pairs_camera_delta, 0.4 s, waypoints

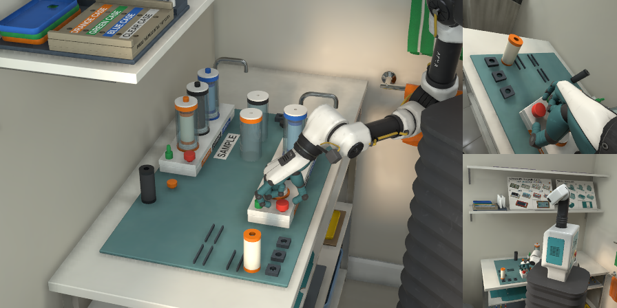R 115 121 1778, 0 87 49, -97 12 -20, 33, tips 15 13 108, 16 79 108, 7 45 69, -10 41 61, -21 40 55. Base. Camera 1889, -1 -86 -51

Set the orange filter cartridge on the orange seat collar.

position x=+0 y=-8 z=-5 grip=-3 thumb thumb_x=+1 thumb_y=+2 thumb_z=-1 index index_x=+0 index_y=+0 index_z=+0 middle middle_x=+0 middle_y=-1 middle_z=+5 ring ring_x=+0 ring_y=+0 ring_z=+3 little little_x=+0 little_y=+0 little_z=+3 | base forward=+0 left=+0 turn_left=+0.0
